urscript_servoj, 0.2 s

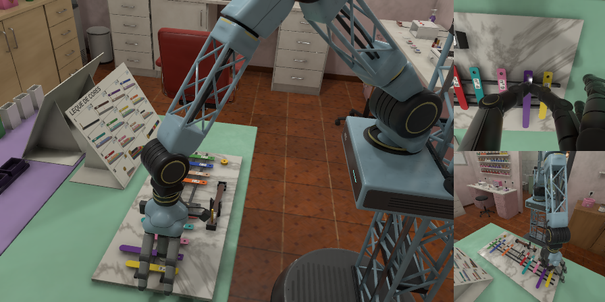R joints -25 44 9 104 -12 33 -48, 624 349 50, 1 0 -100, 1 100 0, 0, tips 0 -11 175, 30 108 169, 0 8 178, -30 108 169. Torso joints 516. Camera 421 944 778, 10 -82 -56, -99 -15 5
servoj([-0.4354, 0.7612, 0.1573, 1.8125, -0.2035, 0.5759, -0.8450])
rq_move(255)
set_thumb([0.000, -0.011, 0.175])
set_index([0.030, 0.108, 0.169])
set_middle([0.000, 0.008, 0.178])
set_ring([-0.030, 0.108, 0.169])
set_torso([0.516])

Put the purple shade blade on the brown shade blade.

servoj([-0.4304, 0.7172, 0.1588, 1.8238, -0.1875, 0.6077, -0.8262])
set_thumb([0.000, 0.007, 0.167])
set_index([0.030, 0.100, 0.174])
set_middle([0.000, -0.021, 0.162])
set_ring([-0.030, 0.100, 0.174])
